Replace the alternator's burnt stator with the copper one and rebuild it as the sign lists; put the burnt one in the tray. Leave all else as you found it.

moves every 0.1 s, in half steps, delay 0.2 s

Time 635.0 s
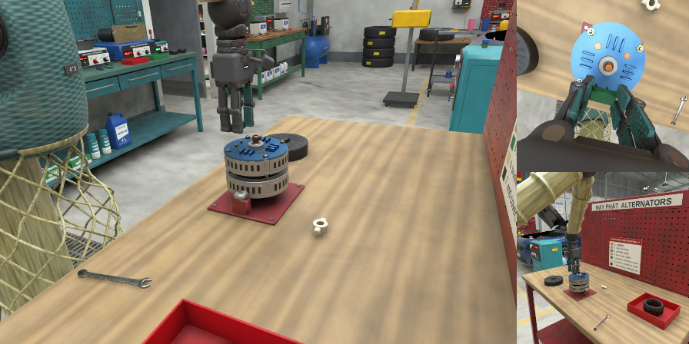C525 R481558442500600500456500410039e408425383

R500538503
R499528501e514512503
R499520501e511512500
R499520501e511510503
R500520500e511508505
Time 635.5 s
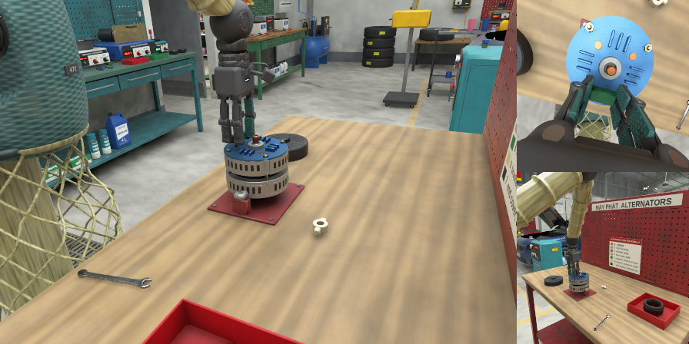C525 R481566443500600500456500410039e413429384

R500520500e511508505
R500520500e510508504
hold
hold
hold
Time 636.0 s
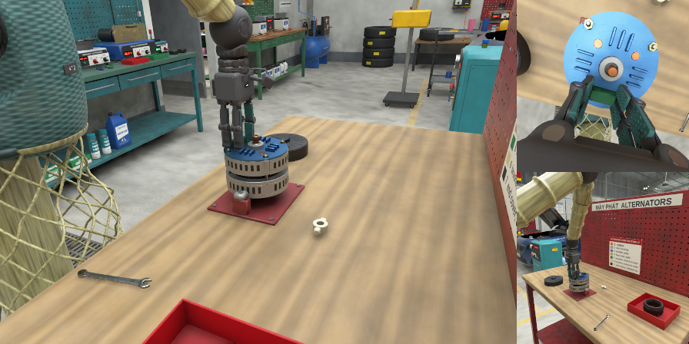C525 R481568443500600500456500410039e414429385

hold
R499508499
R499498499
R500496500
R500494500
hold
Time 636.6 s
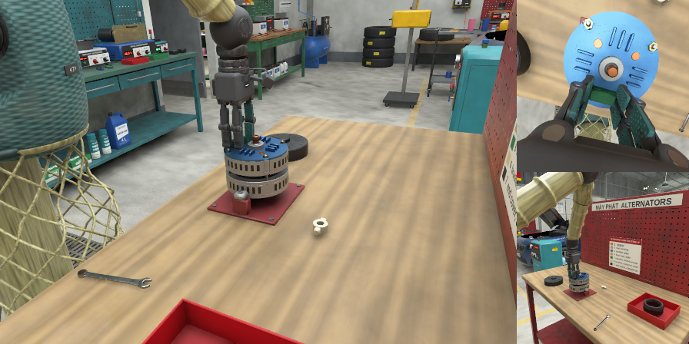C525 R481568443500600500456500410039e413429385

hold
hold
R499498501
hold
hold
hold
R500500500500500500514
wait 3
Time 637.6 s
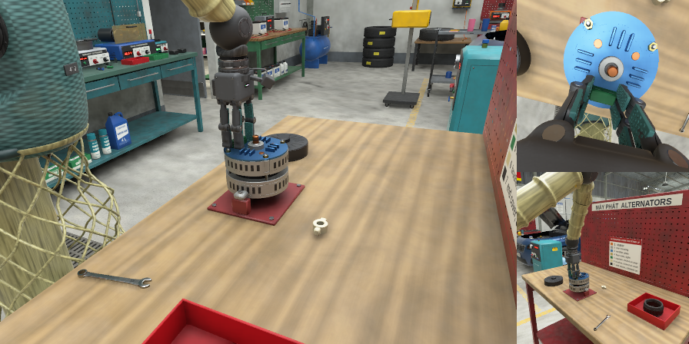C525 R481568443500600501456500410053e413429385

R499490501
R499470501
R501454496499496501500
R510448487499486501500e476494476
R526456475500472500495e480512464
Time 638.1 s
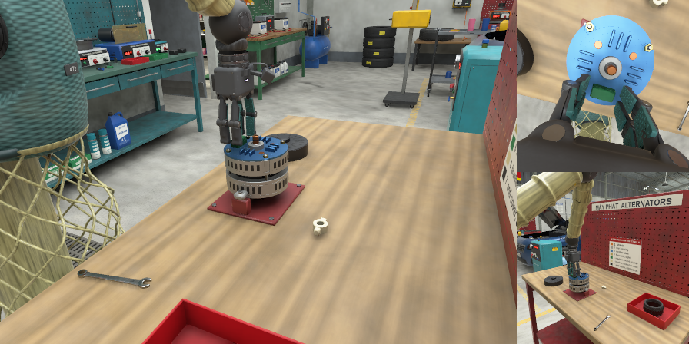C525 R481562442500600500457500410053e411426384

R544478457500452500500e492536453
R560496444500436500500e505554449
R570506434500426500500e512564447
R574508429500422500500e515568453
R572510428500420500500e515566462
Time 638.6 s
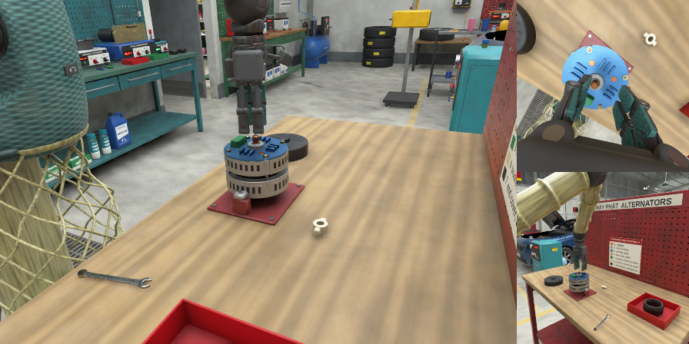C525 R494557430500600500503500400048e409437372

R574516429499418499500e518566470
R571526432499420499500e522566477
R565540438499428499500e527564484
R554560450499440499500e531564491
R543578458499452499500
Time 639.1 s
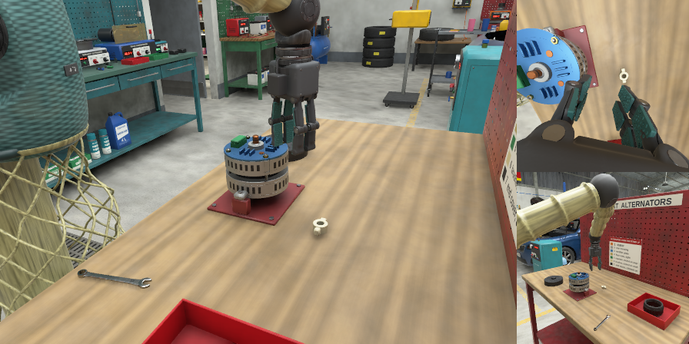C525 R511561413499600500564501423048e413451365

R536584468499460499500
R529576475500468497500
R517558486500480497500
R506538494499490499500e510530498
R501516501e504516499
